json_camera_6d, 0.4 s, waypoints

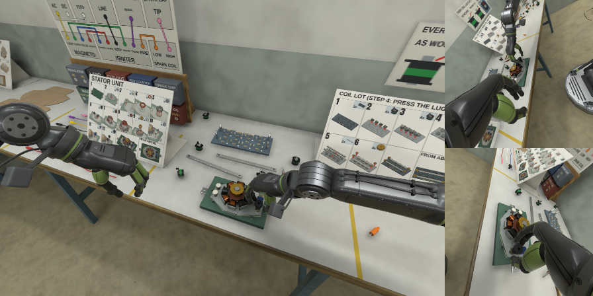R 111 170 592, 0 75 66, -68 -48 55, 33, tips 15 25 124, 24 73 125, 6 72 125, -9 40 62, -22 39 57. L -218 100 457, -1 76 65, -96 17 -21, 24, tips 15 -27 124, 24 -66 125, 6 -66 126, -10 -41 66, -21 -39 60. Base. Head 6 41. Camera 1382, 0 -75 -66
{"right": {"position": [0.111, 0.170, 0.592], "rotation": [-0.732, 0.451, -0.510, -0.681, -0.482, 0.551], "gripper": 0.033, "thumb": [0.015, 0.025, 0.124], "index": [0.024, 0.073, 0.125], "middle": [0.006, 0.072, 0.125], "ring": [-0.009, 0.040, 0.062], "little": [-0.022, 0.039, 0.057]}, "left": {"position": [-0.218, 0.100, 0.457], "rotation": [0.266, 0.631, -0.729, -0.964, 0.167, -0.207], "gripper": 0.024, "thumb": [0.015, -0.027, 0.124], "index": [0.024, -0.066, 0.125], "middle": [0.006, -0.066, 0.126], "ring": [-0.010, -0.041, 0.066], "little": [-0.021, -0.039, 0.060]}, "base": [0.000, 0.000, 0.000], "head": [0.098, 0.719]}

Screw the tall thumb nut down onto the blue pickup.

{"right": {"position": [0.109, 0.168, 0.591], "rotation": [-0.269, 0.643, -0.717, -0.963, -0.181, 0.199], "gripper": 0.031, "thumb": [0.015, 0.024, 0.124], "index": [0.024, 0.070, 0.125], "middle": [0.006, 0.070, 0.125], "ring": [-0.009, 0.040, 0.064], "little": [-0.022, 0.039, 0.059]}, "left": {"position": [-0.219, 0.100, 0.457], "rotation": [0.266, 0.632, -0.728, -0.964, 0.167, -0.207], "gripper": 0.024, "thumb": [0.015, -0.027, 0.124], "index": [0.024, -0.066, 0.125], "middle": [0.006, -0.066, 0.126], "ring": [-0.010, -0.041, 0.065], "little": [-0.021, -0.039, 0.060]}, "base": [0.000, 0.000, 0.001], "head": [0.101, 0.718]}
